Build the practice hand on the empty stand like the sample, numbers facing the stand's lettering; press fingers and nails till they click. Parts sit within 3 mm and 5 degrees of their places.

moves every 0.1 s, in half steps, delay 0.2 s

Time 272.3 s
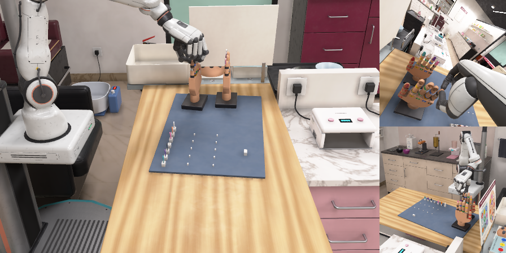C530 R502655638510599496593489464000t525552654i526577657m510564589r486561579l469559572e376566597

R499506496
R499506496
R497508497
R497508497
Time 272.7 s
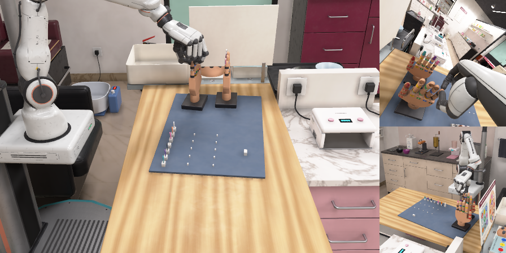C530 R502657638511599497593488464000t524552654i526577657m510564589r486561579l469559572e376566597

hold
hold
R497514494504500499500
R496524490507500499500
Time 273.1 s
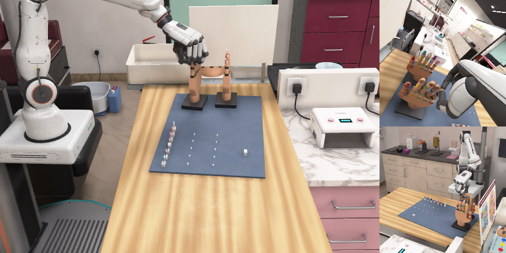C530 R502657638511599497593488464000t524552654i526577657m510564589r486561579l469559572e376566597

R496532487507500499500
R495538488507500499500
R496532493i502488495
R497528494
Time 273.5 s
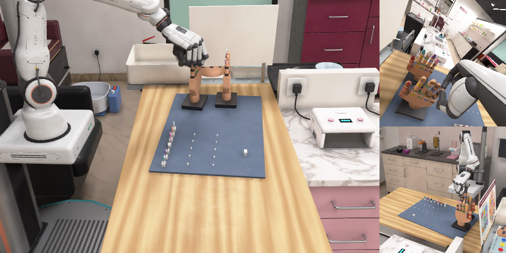C530 R502659637513599502593489464000t524552653i526578656m510564589r486561579l469559572e375566596

R499520496
R497510497
R499504499496502501500
R500500503493502501500
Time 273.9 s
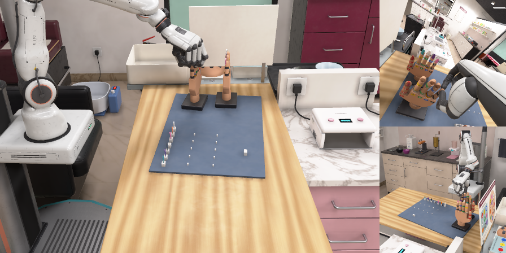C530 R501659637513599503593489464000t524552653i526577656m510564589r486561579l469559572e374566595

R501498507490500504500
R502498511490498504500t502512495
R501498507
R500498500497500500500
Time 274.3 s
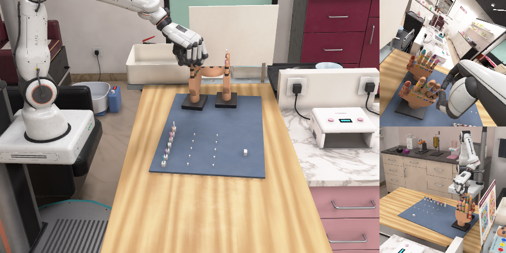C530 R502658638511599498593489464000t524551654i526576657m510564589r486561579l469559572e376566596

hold
R499500499
Rt501510496i501492496
Rt500503499i500497499
R499498499t500499500i500501500
Rt500498500i500501500
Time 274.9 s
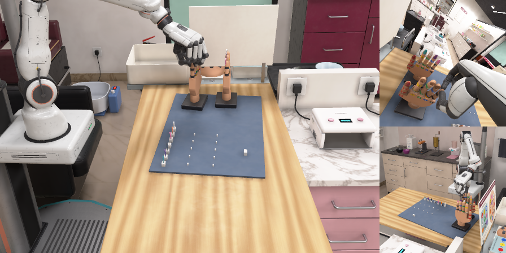C530 R502658638511599496593488465000t524551655i526577657m510564589r486561579l469559572e377567597

Rt500498500i500502500
Rt501498500i500502500
Rt500495500i499507500m500499502r500499502l500499502
Rt500490500i498513499m500499508
Rt500489502m499497510r500497508l501497507
Rt500493500i499506500m499499510r500498505l501499504
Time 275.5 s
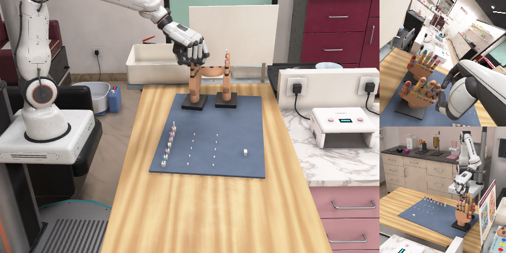C530 R502658639511599496593488465006t524546654i525584657m510563591r486560581l469559573e377567597

Rt500500499m500500507r500496506l501498507
Rt500503499m500500503r500498505l501499506
Rm500501503l501499505
Rr500500503
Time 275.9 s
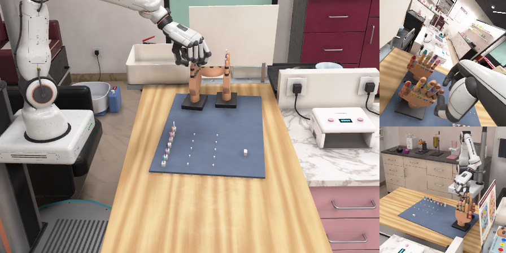C530 R502658638511599496593488465017t524538654i524592657m509561603r486556588l469556581e377567597

R497496497r500501502
R497490497m500500501r500501502
R499484499
R501472501
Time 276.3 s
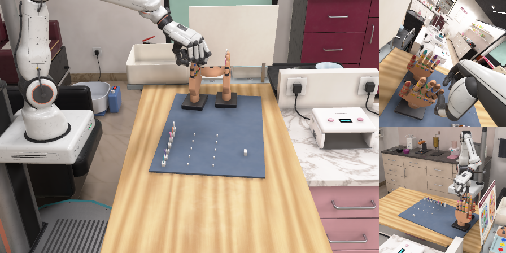C530 R502658638511599496593488465015t524540655i524593657m509562605r486556593l470555584e377566597

R501460507
R504452523
R507452537
R508458541
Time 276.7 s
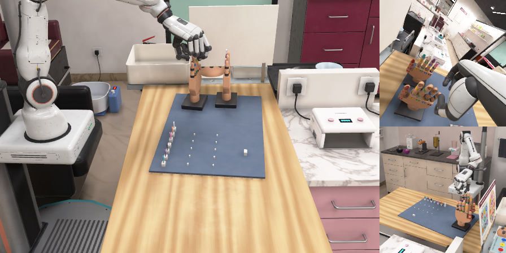C530 R502651640511599496593488465015t524541655i524593657m509562605r486557593l470555584e376566597

R507470537
R504482526
R503490516
hold
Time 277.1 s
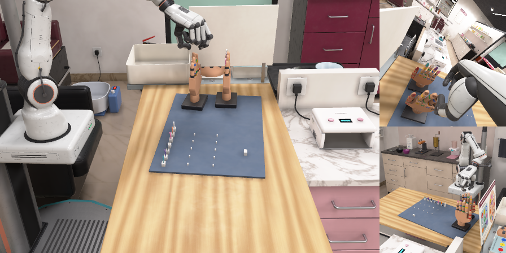C530 R504644649511599495593488465015t524541655i524593657m509562605r486557593l470555584e379567600

R500496500
R499498499
hold
hold
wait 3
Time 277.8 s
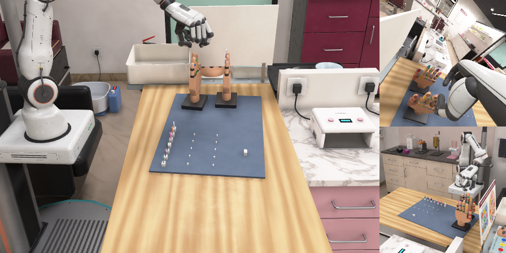C530 R505643650511599496593488465015t524541655i524593657m509562605r486557593l470555584e380568601

hold
hold
R497498497
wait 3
R495508497503500492500
R492518497504500483500
R489520497502500482500
R492516497502500487500
R495518497502500493500
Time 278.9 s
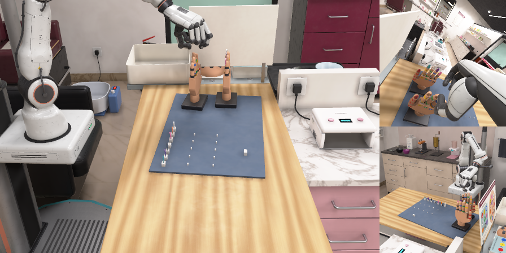C530 R504645650517599497592483465015t524541655i524593657m509562605r486557593l470555584e378567600

R499522499
R499520499
R499514499
hold
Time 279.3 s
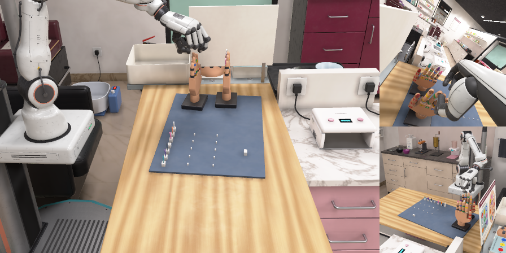C530 R504649650523597498591478464015t524541655i524593657m509562605r486557593l470555584e376567599

hold
hold
Rt500505500i501495500
hold
Ri500495500
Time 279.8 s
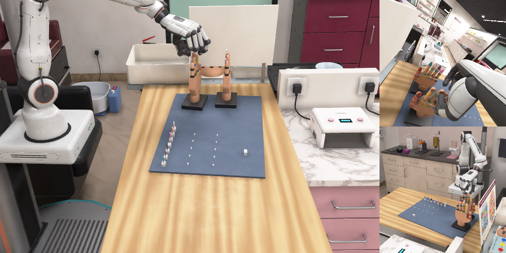C530 R504652650523597498591478464015t524541655i524593657m509562605r486557593l470555584e377567599

Rt500502500i500495500
Ri500495500
Rt500502500i501494500
Rt500503500i501494500
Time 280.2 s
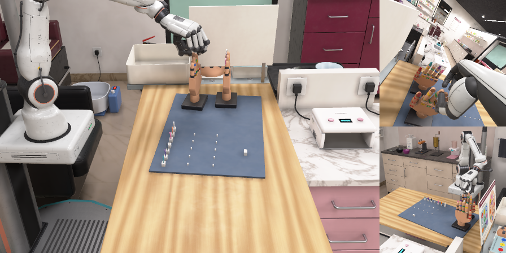C530 R504651650523597498591478464007t524546655i525587657m509562605r486557593l470555584e377567599

Rt500504500i501494500
Rt500504500i500494500
Rt500504500i500494500
Rt501503498i501496497m500500499r500500499
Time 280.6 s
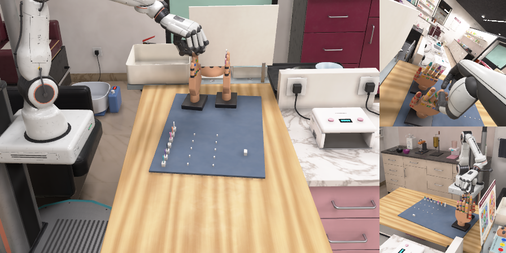C530 R504651650523597498591478464001t524549655i526579657m509562605r486557593l470555584e377567599

Rt501507496i502493494m500500496r500500496l500501497
Rt501510494i502490493m500500495l501501496
Rm500500495r500500496l501501496
R500498497500500503500t501511496i502489495m500500495r500500496l501501497
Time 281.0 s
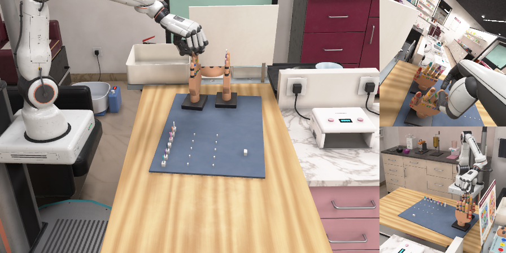C530 R504652650523597498591478464000t525550654i527577657m509562604r486557592l470556583e377567599

R503498497498500510500m500500496r500500496l501501497
R504498499498500515500m500500496r500501496l500501497
R504498499499500517500i502489494m500500496r499501496l500501497
R504498499499500514500m500500496r499501496l500501497
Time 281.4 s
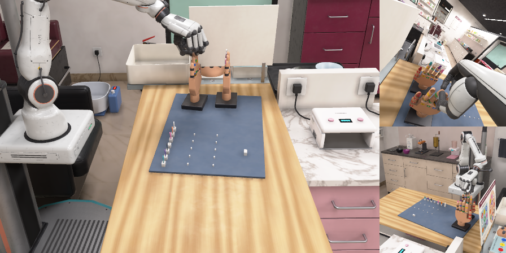C530 R504652650520598497591481464000t524551654i527577657m509562597r486557586l470557578e378567600

Rm500500496l500501497
Rm500501497r500502498l500501497
hold
Rm500502498r500502498
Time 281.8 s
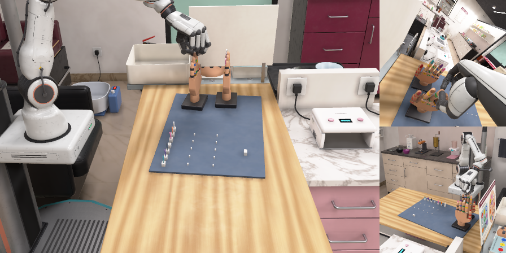C530 R505652650510599496593489465000t524551654i527577657m509562592r486558582l469559574e382568602

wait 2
R497500497
R499502496
R499504496499500499500
R499508496
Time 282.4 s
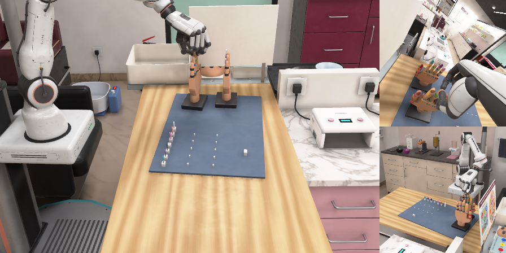C530 R505652650510599496593489465000t524551654i527577657m509564589r486560580l469559572e381568602

R497514497
R497524497
R499534499
R499540499
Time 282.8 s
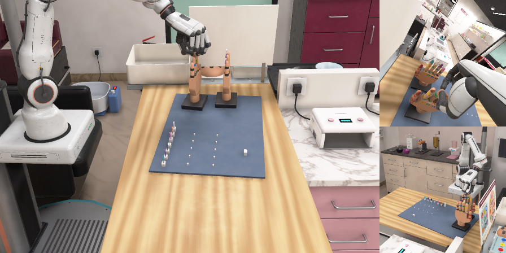C530 R505652650511599496593488465000t524551654i527577657m509564589r486560580l469559572e381568602

R497534497
R496530496
R499520496
R499508496
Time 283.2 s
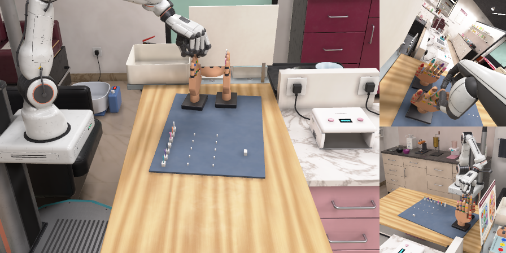C530 R505654650512599496593488465000t523552652i527578656m509564589r486560580l469559572e382568602

R499502496
R497498497
R497498497
R500498497
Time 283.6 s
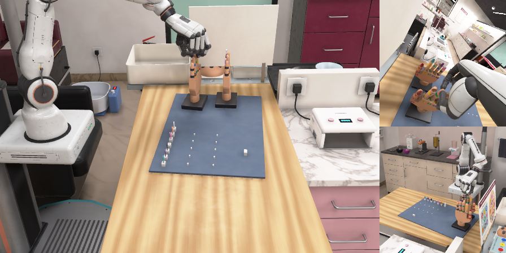C530 R505654650511599496593488465000t523551653i527577657m509564589r486560580l469559572e382568602

R500498497
hold
R497498497
hold
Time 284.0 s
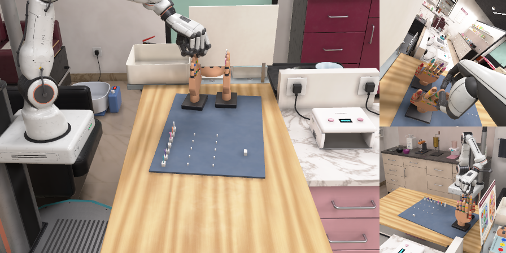C530 R505653650511599496593488465000t523551654i527577657m509564589r486560580l469559572e382568602

hold
R499496499
R499494499
R499492499
R499490499
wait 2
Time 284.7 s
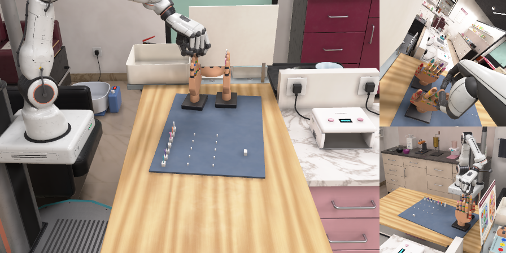C530 R505653650511599496593488465000t523551654i527577657m509564589r486560580l469559572e382568602

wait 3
R499500499
R499502499t502511495r499501499
R497504497
R497504497
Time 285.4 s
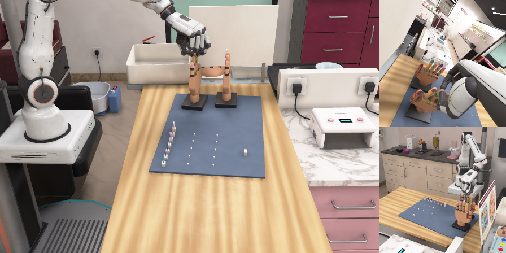C530 R505653650511599496593488465000t523551654i527577657m509564589r486560580l469559572e382568602

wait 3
R497500497
R497498497
hold
hold
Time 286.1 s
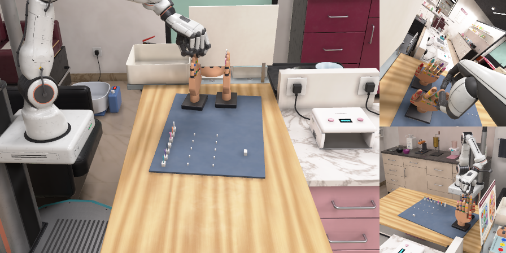C530 R505653650511599496593488465000t523551654i527577657m509564589r485561579l469560572e382568602

Rt501506497i500495497
R499498499t500500499i500499500
Rt500499500i500501500
Rt500498500i500502500
Rt500498500i500502500
Rt500497500i500502500
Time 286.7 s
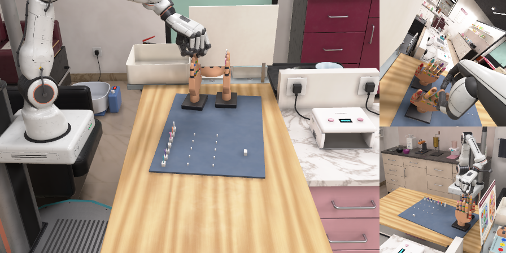C530 R505653650511599496593488465001t523549654i527578658m509564589r485561579l469560572e382568602

Rt501492500i499511499m500498506r500498505l501498504
Rt501495500i498510499m500497510l500498504
Rt501498500m500497511r500498510l501497508
Ri499501500m499500509l500499505
Rm499501506r500499506l500500504
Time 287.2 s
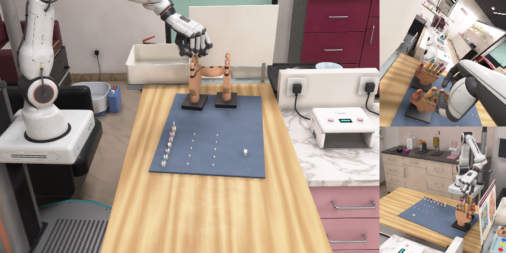C530 R505653650511599496593488465011t524543654i526588657m509562595r486559583l469558575e382568602

R499496499t500501501r500500503l501500502
R499492499m500500502r500500503l501500502
R497486497r500500502l501500502
R496480493l501500502
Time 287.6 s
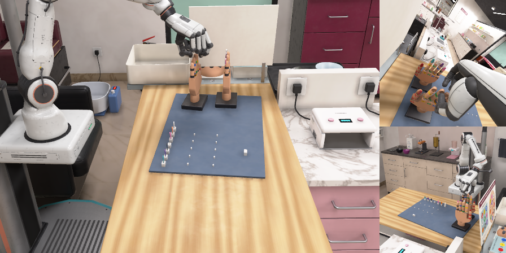C530 R505653650511599496593488465011t524543654i525590657m508562604r486557592l469556581e382568602

R492480483501500501500
R485486465501498501500m500501501l501499501
R477498448501496501500l500499501
R468506429501496504500
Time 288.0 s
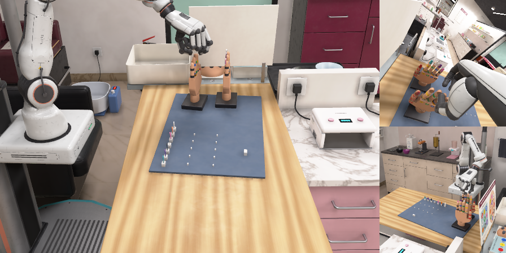C530 R504650649511599496593489465010t524544655i525590657m509561605r486557594l470556584e380568601

R464512414501496504500
R460516407503494506500
R457520404503494506500
R458522403500494506500
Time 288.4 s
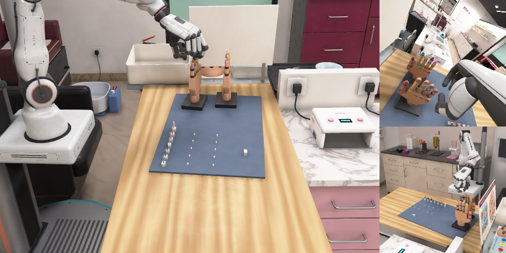C530 R498651634509600497594491468010t524544655i525590657m509562605r486557594l469555585e371565593

R458524403500494506500
R461526406500494506500
R462528410500494506500
R467530425501496504500
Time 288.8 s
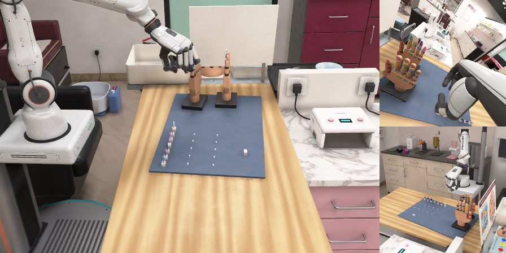C530 R489656614505600499596495473010t524544655i525590657m509562605r486557594l469555585e357565587

R473530441501498504500
R484526461
R491520478499498501500
R496514490
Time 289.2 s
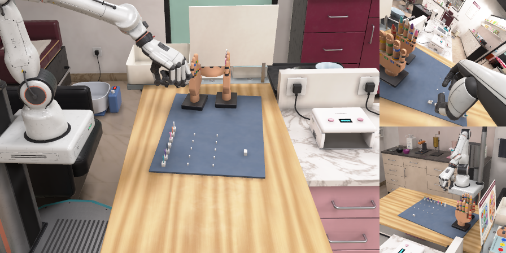C530 R481663597502600501597499476010t524544655i525590657m509562605r486557594l469555585e349566587

R499506496499500501500
hold
hold
hold
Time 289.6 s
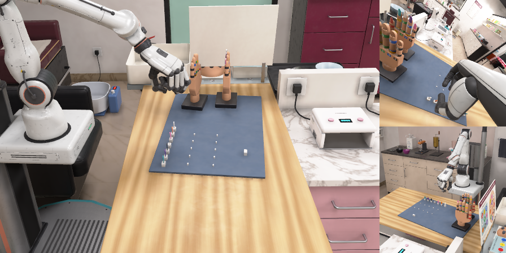C530 R480666594501600501597499477010t524544655i525590657m509562605r486557594l469555585e349566587

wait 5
R500500500
hold
hold
hold
hold
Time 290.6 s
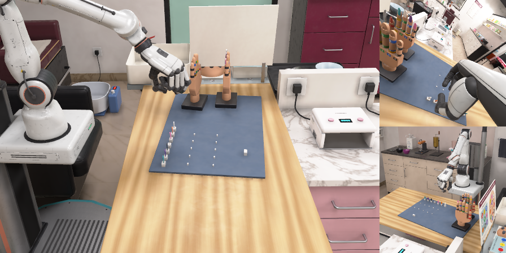C530 R481666594501600500597500477010t524544655i525590657m509562605r486557594l469555585e350566587

R500498500
Re496508498
R499498499e492520500
R497498500e489528499
Re487534498
Re489538499
Re489540499
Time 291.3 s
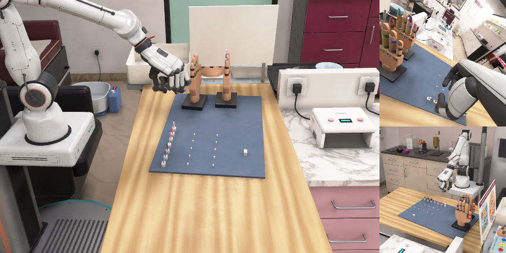C530 R480666594501600500597499477010t524544655i525590657m509562605r486557594l469555585e348570587

Re490542498
Re490544498
Re492544500
Re493542498
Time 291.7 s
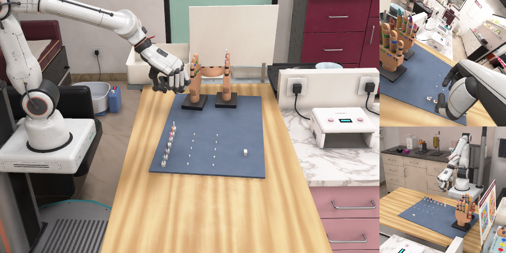C530 R481666595501600500597499477010t524544655i525590657m509562605r486557594l469555585e346578587

Re494538500
Re496534498
R499500499e497530500
Re497526500
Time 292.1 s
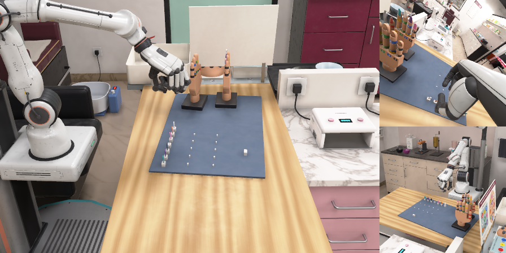C530 R480666595501600500597499477010t524544655i525590657m509562605r486557594l469555585e344588587

Re500520500
R500500500
hold
hold
